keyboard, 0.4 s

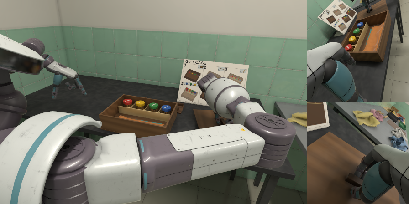R 390 522 867, 1 100 0, 100 -1 -5, 24, tips 21 35 153, 30 81 154, 6 80 154. L -402 377 854, 0 100 0, -92 0 -39, 84, tips 21 14 152, 21 -127 154, 9 -54 93. Base. Camera 1334, 1 43 90, 100 -3 0

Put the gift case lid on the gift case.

R> x6 thumb 0 4 0 index 0 1 0 middle 0 1 0
